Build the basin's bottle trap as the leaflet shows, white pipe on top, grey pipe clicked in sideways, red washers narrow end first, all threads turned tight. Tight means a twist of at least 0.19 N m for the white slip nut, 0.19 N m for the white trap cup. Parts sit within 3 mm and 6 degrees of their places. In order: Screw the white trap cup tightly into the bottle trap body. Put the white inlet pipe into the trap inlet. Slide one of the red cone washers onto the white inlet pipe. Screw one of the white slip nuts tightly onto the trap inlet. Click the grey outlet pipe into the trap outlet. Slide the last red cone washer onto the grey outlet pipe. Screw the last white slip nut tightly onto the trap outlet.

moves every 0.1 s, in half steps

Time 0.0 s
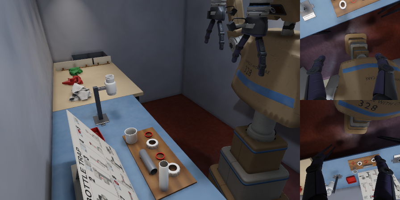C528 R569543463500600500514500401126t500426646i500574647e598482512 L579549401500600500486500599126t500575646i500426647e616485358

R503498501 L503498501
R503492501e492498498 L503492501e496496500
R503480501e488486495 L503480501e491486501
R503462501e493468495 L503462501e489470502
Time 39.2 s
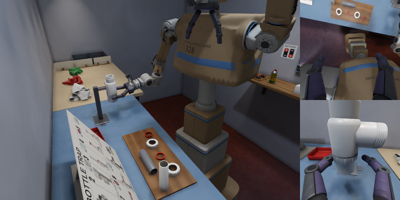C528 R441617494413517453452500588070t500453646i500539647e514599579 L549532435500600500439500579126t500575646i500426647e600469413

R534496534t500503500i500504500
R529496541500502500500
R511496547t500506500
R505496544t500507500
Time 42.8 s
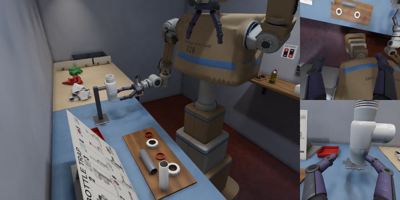C528 R451616489413517455454500589072t500457646i500545646e524604573 L549532435500600500439500579126t500575646i500426647e599469414

R456496507i500494501
R455496494
R462496494500504500500t500503500i500493501e471500487
R476496507500518500500t500507500i500487500e497510467
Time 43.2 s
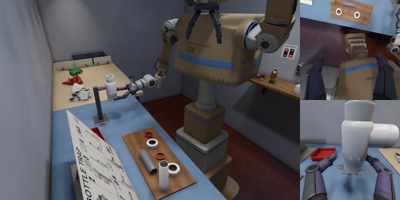C528 R443616489411517457456500590069t500458646i500544647e519603573 L548532435500600500439500579126t500575646i500426647e599469414

R489496513500530500500t500508499i500486499
R501496509500538500500t500509499i500486499
R505496501500534500500t500510499i500486498
R507498500502520499500t500511498i500485497
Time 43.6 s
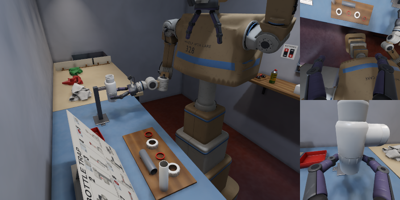C528 R442616491405517476476501597053t500466645i500535647e525607558 L549532435500600500439500579126t500575646i500426647e600469414

Rt500511498i500482496
Rt500511498i500480495
Rt500511498i500478495
Rt500512498i500477495
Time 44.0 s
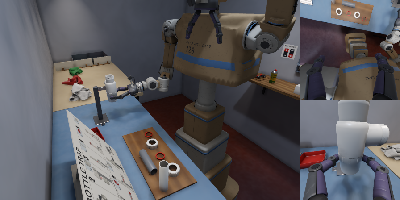C528 R442616491404518479478500598051t500467645i500535647e526608556 L549532435500600500439500579126t500575646i500426647e600469414

Rt500514497i500476494
hold
Rt500516497i500474493
R502498503500494500500t500516496i500473492
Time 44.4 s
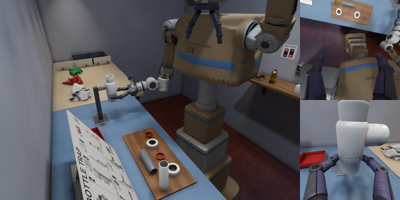C528 R442616491404518478478500598051t500468646i500535647e526608556 L549532435500600500439500579126t500575646i500426647e600469414

R501496506498480501500t500517496i500471491
R501496509499468503500
R500496507501462502500t500519495i500470491
R501496506500460500500t500521494
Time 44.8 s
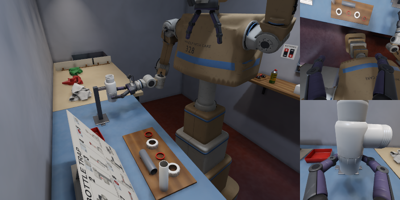C528 R442616491411517458458500591050t500466646i500533646e520604570 L549532435500600500439500579126t500575646i500426647e600469413

R501496506500462500500
R501496506500462500500
R503496505500460500500
R503496505500460500500
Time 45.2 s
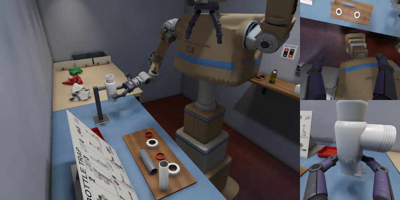C528 R442616491422517440439500579050t500466646i500533646e509594587 L549532435500600500439500579126t500575646i500426647e600469413

R500496504501458502500
R503498505500466500500
R509498507500480500500
Ri500475494
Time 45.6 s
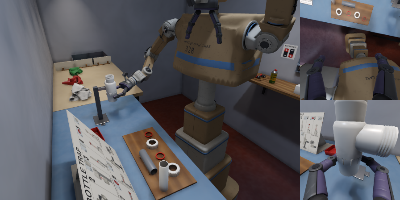C528 R441616491435517426425500566049t500465647i500531644e501585593 L549532435500600500439500579126t500575646i500426647e600469413

hold
hold
Rt500512497i500487498
R511498507t500499500i500499500e486484508
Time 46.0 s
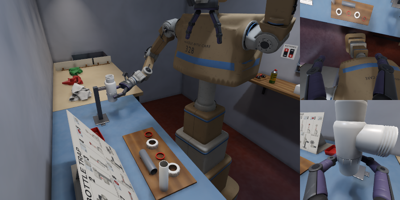C528 R441616491435517426425500566049t500465647i500531645e501585594 L549532435500600500439500579126t500575646i500426647e600469413

Rt500498500i500502500e486484508
R510496506t500496500i500503500
R513496511t500491499i500509500
R521496520i500511501
